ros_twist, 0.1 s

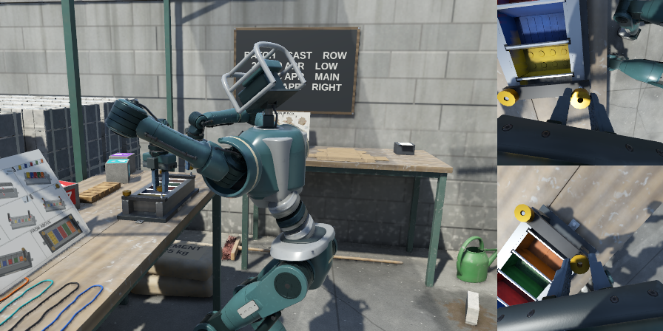R 458 -151 121, 24 -8 -97, -31 -95 0, 28. L 352 172 116, -1 -1 -100, -100 0 1, 28. Base. Camera -505 1159 475, 45 -87 -21, -88 -47 2

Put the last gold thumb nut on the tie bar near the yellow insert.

right_twist: {linear: {x: -0.011, y: 0.011, z: -0.021}, angular: {x: 0.00, y: 0.00, z: 0.00}}
right_gripper: {position: 0.000}
left_twist: {linear: {x: -0.002, y: -0.005, z: -0.021}, angular: {x: 0.04, y: -0.02, z: 0.00}}
left_gripper: {position: 0.000}
cmd_vel: {linear: {x: 0.000, y: 0.000}, angular: {z: 0.00}}
